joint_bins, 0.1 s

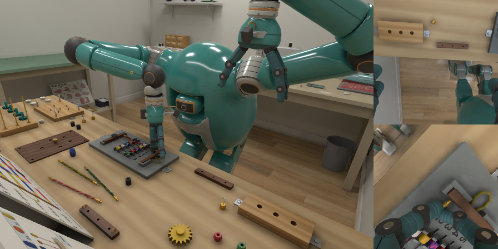R joints 126 41 -83 124 91 -77 61, 356 30 31, 7 9 -99, 65 75 11, 39, tips 0 0 142, 12 103 128, -12 9 145. L joints 162 103 -89 118 -51 115 -35, 340 321 293, 0 0 -100, 0 -100 0, 126, tips 0 75 145, 12 -74 147, -12 -74 147. Torso joints 353. Base. Camera 851 517 434, -73 -54 -42, -60 80 4

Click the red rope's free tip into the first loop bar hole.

129 125 128 125 130 126 122 49 128 128 128 128 128 128 128 128 128 128 128 128 128 128 128 128 255 128 128 128 128 128 128 128 128 128 128 128 128 128
